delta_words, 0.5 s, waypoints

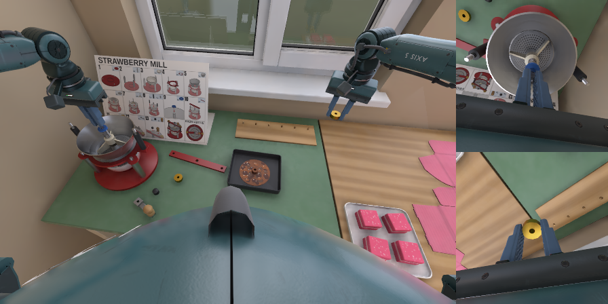R 336 420 471, 1 100 -1, -87 1 49, 27. L -375 401 418, -1 100 -1, -99 -1 12, 6. Base. Head 1 53. Camera 622, 0 79 61, 100 0 0

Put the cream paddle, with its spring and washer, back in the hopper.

R up 1 close 6 L down 8 close 6 B500500500 E500500
